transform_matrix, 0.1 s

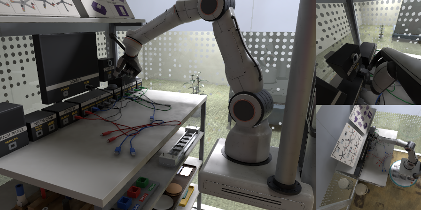R 755 -261 140, 59 8 -81, 5 -100 -6, 3, tips 26 50 154, 26 84 156, 9 64 89, -14 61 79, -31 59 72. Base. Camera 2 884 415, 39 -87 -30, -91 -41 -1
matrix: 0.810 0.046 0.585 0.755 0.002 -0.997 0.076 -0.261 0.587 -0.060 -0.807 0.140; gripper: 0.003; thumb: 0.026 0.050 0.154; index: 0.026 0.084 0.156; middle: 0.009 0.064 0.089; ring: -0.014 0.061 0.079; little: -0.031 0.059 0.072
base: 0.000 0.000 0.000

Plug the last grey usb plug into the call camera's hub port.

matrix: 0.823 0.075 0.563 0.760 0.034 -0.996 0.083 -0.262 0.567 -0.049 -0.822 0.141; gripper: 0.000; thumb: 0.026 0.055 0.152; index: 0.027 0.079 0.154; ring: -0.014 0.062 0.079; little: -0.030 0.059 0.072
